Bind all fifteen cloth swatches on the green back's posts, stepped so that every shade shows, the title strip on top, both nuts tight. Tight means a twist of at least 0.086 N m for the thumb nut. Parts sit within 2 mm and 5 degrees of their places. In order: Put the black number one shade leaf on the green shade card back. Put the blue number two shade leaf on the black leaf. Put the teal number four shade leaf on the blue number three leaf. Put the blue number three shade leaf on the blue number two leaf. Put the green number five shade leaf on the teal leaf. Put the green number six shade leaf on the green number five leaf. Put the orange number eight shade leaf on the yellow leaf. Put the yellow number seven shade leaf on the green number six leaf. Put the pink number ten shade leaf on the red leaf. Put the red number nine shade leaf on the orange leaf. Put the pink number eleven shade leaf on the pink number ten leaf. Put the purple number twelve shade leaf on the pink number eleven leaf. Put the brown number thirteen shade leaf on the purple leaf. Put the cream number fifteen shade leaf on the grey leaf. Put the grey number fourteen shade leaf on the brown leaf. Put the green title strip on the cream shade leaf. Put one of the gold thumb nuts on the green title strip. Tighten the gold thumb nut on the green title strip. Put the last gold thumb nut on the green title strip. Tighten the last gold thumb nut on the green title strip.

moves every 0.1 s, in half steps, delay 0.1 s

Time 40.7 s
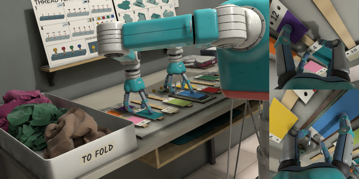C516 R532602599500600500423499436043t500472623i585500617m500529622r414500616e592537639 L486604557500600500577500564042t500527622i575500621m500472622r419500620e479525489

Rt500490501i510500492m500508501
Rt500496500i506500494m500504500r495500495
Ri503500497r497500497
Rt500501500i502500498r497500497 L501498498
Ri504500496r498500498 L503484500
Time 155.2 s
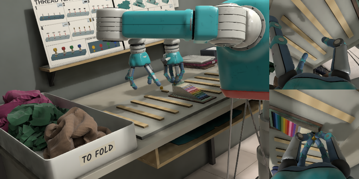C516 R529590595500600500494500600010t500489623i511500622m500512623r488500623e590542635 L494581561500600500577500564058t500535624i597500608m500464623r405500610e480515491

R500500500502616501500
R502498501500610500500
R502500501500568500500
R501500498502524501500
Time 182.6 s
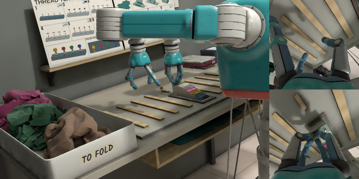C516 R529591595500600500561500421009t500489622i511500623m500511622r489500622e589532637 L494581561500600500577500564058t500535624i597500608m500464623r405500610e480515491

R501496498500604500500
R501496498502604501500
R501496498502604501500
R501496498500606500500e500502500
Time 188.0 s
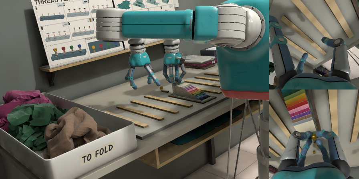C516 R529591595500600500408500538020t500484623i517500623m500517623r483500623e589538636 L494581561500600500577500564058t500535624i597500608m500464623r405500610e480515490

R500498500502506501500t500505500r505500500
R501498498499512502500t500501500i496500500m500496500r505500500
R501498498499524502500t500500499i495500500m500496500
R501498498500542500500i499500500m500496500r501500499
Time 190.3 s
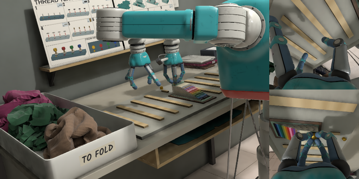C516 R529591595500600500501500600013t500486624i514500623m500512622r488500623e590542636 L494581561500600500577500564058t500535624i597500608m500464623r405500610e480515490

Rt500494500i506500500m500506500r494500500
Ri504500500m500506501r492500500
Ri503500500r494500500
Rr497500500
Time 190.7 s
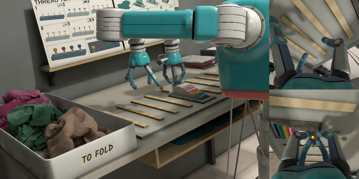C516 R529591595500600500502500600023t500481624i518500623m500518623r482500623e590542635 L494581561500600500577500564058t500535624i597500608m500464623r405500610e480515490

Ri501500500
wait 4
R501490498
R501476498
R495466512500488500500
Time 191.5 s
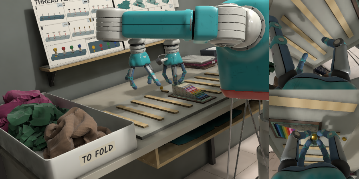C516 R529590595500600500502500600026t500480624i520500623m500519623r480500623e589541636 L494581561500600500577500564058t500535624i597500608m500464623r405500610e480515490

R484464538500460500500
R473474564500434500500
R468496580500418500500
R465518586500410500500
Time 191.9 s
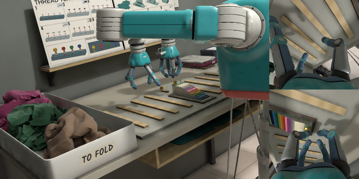C516 R525584605500600500467500594026t500480624i520500623m500519623r480500623e590536637 L494581561500600500577500564058t500535624i597500608m500464623r405500610e480515490

R465530583500406500500
R467538577500404500500
R472542568500406500500
R478542555500414500500
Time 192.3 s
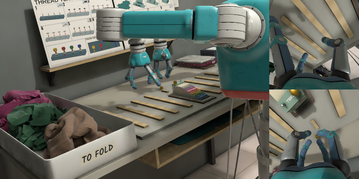C516 R517592623500600500414500552026t500480624i520500623m500519623r480500623e589537636 L494581561500600500577500564058t500535624i597500608m500464623r405500610e480515490

R489536532500432500500e489506488
R495526512500454500500
R499512504502476501500
R501506498
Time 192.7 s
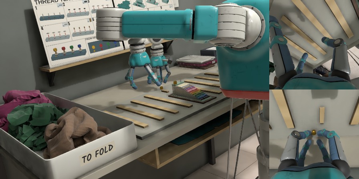C516 R515600629500600500401500510026t500480624i520500623m500519623r480500623e587539634 L494581561500600500577500564058t500535624i597500608m500464623r405500610e480515490

hold
hold
hold
R503506500t500499499i501500500m500502500r499500500
R503516500
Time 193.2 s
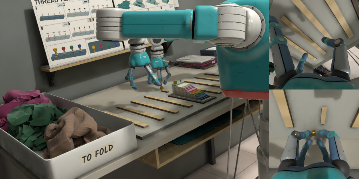C516 R515600629500600500400500509026t500480624i520500623m500519623r480500623e587539634 L494581561500600500577500564058t500535624i597500608m500464623r405500610e480515491

R501520498
R501516498
R501508498
hold
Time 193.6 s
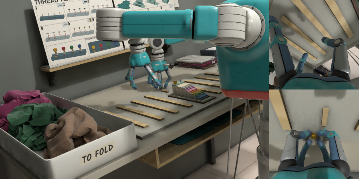C516 R515605629500600500400500509028t500479623i520500623m500521623r480500623e587541633 L494581561500600500577500564058t500535624i597500608m500464623r405500610e480515491

R501498498
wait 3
Rt500504500i495500500m500495500r505500500
hold
Rt500504500i495500500m500495500
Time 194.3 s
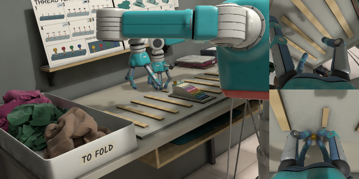C516 R515605629500600500400500509025t500481623i519500623m500519623r481500623e587542633 L494581561500600500577500564058t500535624i597500608m500464623r405500610e480515491

Rt500504500i495500500m500495500r505500500
Rt500504500i495500500m500495500r505500500
Rt500504500i495500500m500495500r505500500
Rt500504500i495500500m500495500r505500500
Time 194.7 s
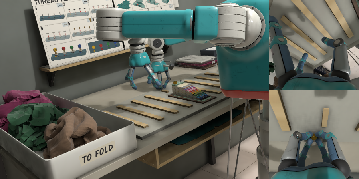C516 R515605629500600500400500509013t500486623i513500624m500513624r487500624e587542633 L494581561500600500577500564058t500535624i597500608m500464623r405500610e480515491

Rt500501499i497500498m500497498r503500498
Rt500505497i490500495m500491495r509500495
Rt500509495i485500491m500486492r515500491
Rt500511494i483500490m500485491r517500490
Rm500486492r516500491
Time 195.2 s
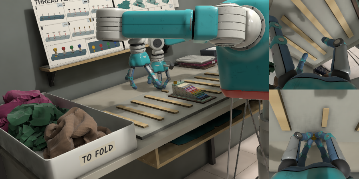C516 R515605629500600500400500509011t500487622i512500623m500511622r488500623e587542633 L494581561500600500577500564058t500535624i597500608m500464623r405500610e480515491

hold
Rm500487493
hold
R502494501500494500500
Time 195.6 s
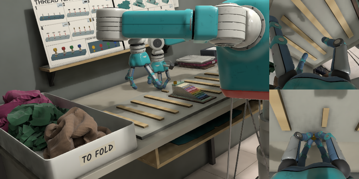C516 R515605629500600500400500509010t500487622i511500623m500510622r488500623e587542633 L494581561500600500577500564058t500535624i597500608m500464623r405500610e480515491

R502488501500484500500
R501478498500466500500
R501468498498444499500
R504462495498428499500
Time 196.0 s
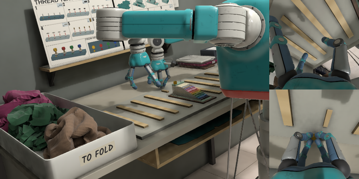C516 R515601629500600500401500483010t500487622i511500623m500510622r488500623e587540634 L494581561500600500577500564058t500535624i597500608m500464623r405500610e480515491

R507458488500420500500
R515456479500412500500e512472517
R523458472500408500500
R528462466500404500500
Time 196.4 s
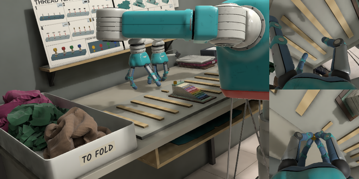C516 R518593625500600500432500427010t500487622i511500623m500510622r488500623e590534637 L494581561500600500577500564058t500535624i597500608m500464623r405500610e480515491

R528466463498398499500
R529470462498394499500i484499490m500488493r516499491
R530474460500394500500i484499491r516499491
R533478457500392500500i484498491r516498491e511482512
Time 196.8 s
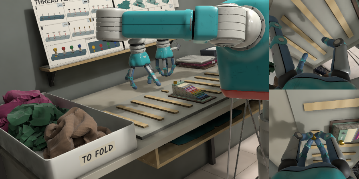C516 R524587617500600500503500400010t500487622i511500623m500510622r488500623e593532641 L494581561500600500577500564058t500535624i597500608m500464623r405500610e480515490

R533482457500392497500i484498491r516498491
R534488456500394497500i484498491r516498491
R533492457500396500500i484498491m500488494r516498491
R533496460500400500500i484498491r516498491
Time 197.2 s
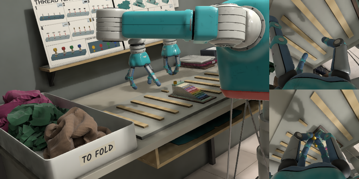C516 R531584608500600500574500433010t500487622i511500623m500510622r488500623e595529642 L494581561500600500577500564058t500535624i597500608m500464623r405500610e480515490

R529498462498402499500i484498491r516498491
R523504469498410499500i484498491r516498491
R517512480498414499500i484498491r516498491
R509514489500422500500i484498491r516498491e500498500
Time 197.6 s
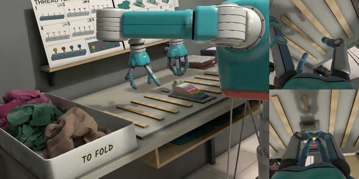C516 R536586601500600500600500496010t500487622i511500623m500510622r488500623e596530643 L494581561500600500577500564058t500535624i597500608m500464623r405500610e480515490

R504512495500430500500i484498491r516498491e500498500
R501506498500450500500i484498491r516498491
R503502500500476500500i484498491r516498491
R501498498500494500500i484497491r516497491
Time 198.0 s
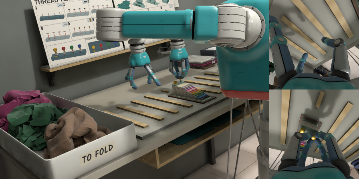C516 R536588601500600500595500533010t500487622i511500623m500510622r488500623e596530643 L494581561500600500577500564058t500535624i597500608m500464623r405500610e480515490

Ri484497491r516497491
Ri484497491r516497491
Ri484497491m500489494r516497491
Ri484497491r516497491
Ri484497491r516497491
Ri484497491r516497491
Ri484497491r516497491
R503498500500496500500t500511494i484497491r516497491
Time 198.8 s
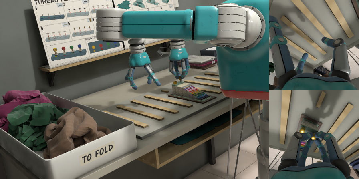C516 R536588601500600500594500533010t500487622i511500623m500510622r488500623e596530643 L494581561500600500577500564058t500535624i597500608m500464623r405500610e480515491

R502500501500490500500i484497491r516497491
R502500501500484500500i484497491r516497491
R503500500500482500500i484497491r516497491
R501502498500480500500i484497491r516497491
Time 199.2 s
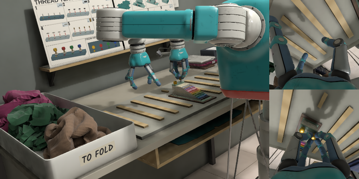C516 R536588601500600500591500543010t500487622i511500623m500510622r488500623e596530643 L494581561500600500577500564058t500535624i597500608m500464623r405500610e480515491

R501504498500480500500i485497491r516497491
R501504498500486500500i485497491r516497491
R501504498500494500500i485497491r516497491
R501502498500498500500i485497491r516497491
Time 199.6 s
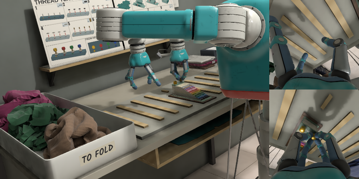C516 R536590601500600500586500552010t500487622i511500623m500510622r489500623e596531643 L494581561500600500577500564058t500535624i597500608m500464623r405500610e480515490

R501502498i485497491r516497491
R500502500i485497491m499490494r516497490
Ri485497491r516497491
Ri485497492r516497491
Ri485497492r516497491
Ri485497492r516497491
R503500500500512500500i485497492m499490495r516497491
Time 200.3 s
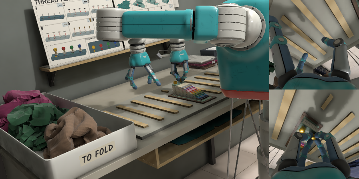C516 R536590601500600500585500552010t500487622i511500622m500511622r488500622e596531643 L494581561500600500577500564058t500535624i597500608m500464623r405500610e480515490

R503500500500538500500i485497492m499490495r516497491
R501500498502568501500i485496491m499490495r516497491
R503498497502596501500i485496491m499490495r516496491
R503498497500612500500i485496491m499490495r516496491
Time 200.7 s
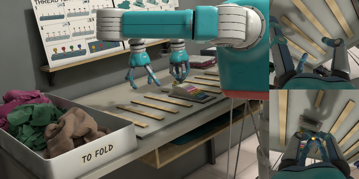C516 R536590601500600500600500507010t500487622i511500623m500511622r489500622e596532643 L494581561500600500577500564058t500535624i597500608m500464623r405500610e480515491

R501498498500616500500i485496491m499490495r516496491
R501498498502616501500t500511493i485496491m499490495r516496491e498502499
R501498498502618501500i485496491m499490495r516496491
R501498498500616500500i485496491m499490495r516496491
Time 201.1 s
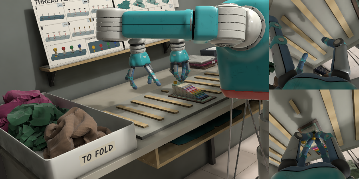C516 R536590601500600500570500428010t500488622i511500622m500511622r488500622e596534643 L494581561500600500577500564058t500535624i597500608m500464623r405500610e480515491

R501498498500616500500t500511494i485496491m499490495r516496491
R501498498502616501500i485496491m499490495r516496491
R501498498502618501500i485496491m499490495r516496491
R503498500502616501500i485496491m499490495r516496491
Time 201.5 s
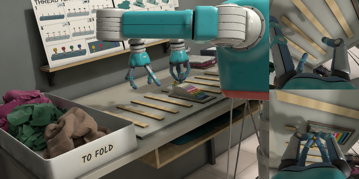C516 R536590601500600500490500401010t500488622i511500622m500511622r488500622e596536642 L494581561500600500577500564058t500535624i597500608m500464623r405500610e480515490

R503498500500618500500i485496492m499490495r516496491
R501498498500616500500i485496492m499490495r516496491
R501498498502616501500i485496492m499490495r516496491
R501498498502618501500i485496491m499490495r516496491e501508498
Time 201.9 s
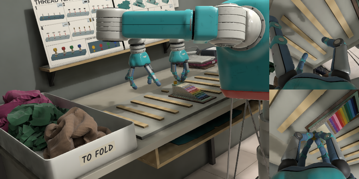C516 R536590601500600500417500444010t500488622i511500623m500511623r488500622e596540642 L494581561500600500577500564058t500535624i597500608m500464623r405500610e480515490

R501498498499618502500i485496491m499490495r516496491
R501498498499616502500i485496492m499490495r516496491
R503498500502618501500i485496492m499490495r516496491
R503498500502616501500i485496492m499490495r516496491
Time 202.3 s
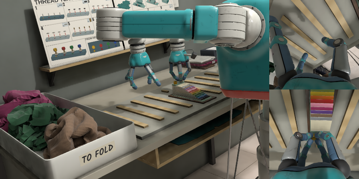C516 R536590601500600500404500528010t500488622i511500623m500511623r488500622e597542641 L494581561500600500577500564058t500535624i597500608m500464623r405500610e480515491

R501498498500616500500i485496491m499490495r516496491
R501498498500616500500i485496491m499489495r516496491
R503498500502616501500i485496491m499489495r516496491e503514497
R503498500502618501500i485496492r516496491
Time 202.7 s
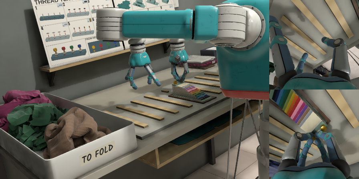C516 R536590601500600500460500592010t500488622i511500622m500511623r489500622e597546640 L494581561500600500577500564058t500535624i597500608m500464623r405500610e480515491

R503498500500618503500i485496491m499489494r516496490e502498501
R503498500499616502500i485496491m499489494r516496490e500494503
R501498498500618500500i485496491m499489494r516496491
R501498498502596501500i484496491m499490494r515496491
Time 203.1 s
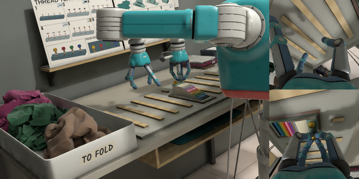C516 R536590601500600500545500589010t500488622i511500622m500511623r489500622e597547640 L494581561500600500577500564058t500535624i597500608m500464623r405500610e480515491

R501498498502550501500i485496491m499490494r515496491
Ri485496491m499490494r516496491
Ri485496491m499490494r516496491
Ri485496491r516496491
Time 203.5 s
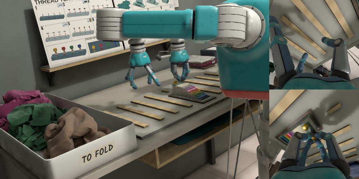C516 R536590601500600500563500577010t500488622i511500622m500511622r489500622e597548640 L494581561500600500577500564058t500535624i597500608m500464623r405500610e480515491

Ri485496491r516496491
Ri485496492m499490495r516496491
R501500498i485496492m499490495r516496491
Ri485496492m499490495r516496491
Ri485496491m499489495r516496491
Ri485496491m499489495r515496491
Ri485496491r515496491
Rt500509495i488497493m499491495r513497493
R501500498500496500500t500504498i495499498m500497498r505499498
R501502498500490500500t500499500i501500500m500501500r499500500
R501502498500470500500t500498500i502500500m500502500r498500500
